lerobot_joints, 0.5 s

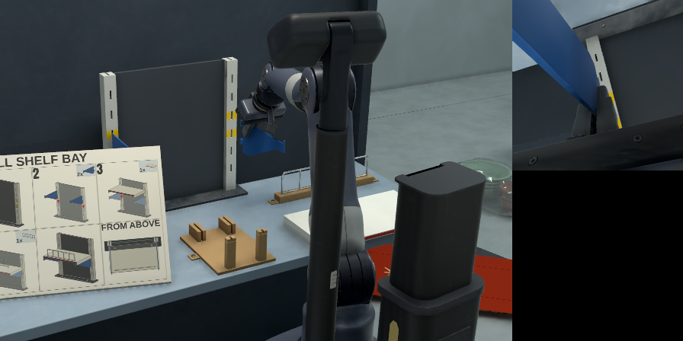R joints 21 27 70 13 46 -21, 634 -179 206, 61 -6 -79, 10 99 0, 3. Torso joints 321. Camera -985 972 923, 75 -54 -38, -58 -81 2
{"j1.pos": 20.7, "j2.pos": 26.9, "j3.pos": 70.4, "j4.pos": 12.8, "j5.pos": 46.4, "j6.pos": -20.6, "grip.pos": 2, "t1.pos": 321.5}

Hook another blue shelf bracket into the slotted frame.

{"j1.pos": 21.5, "j2.pos": 32.9, "j3.pos": 60.6, "j4.pos": 12.6, "j5.pos": 50.0, "j6.pos": -20.4, "grip.pos": 0, "t1.pos": 321.6}
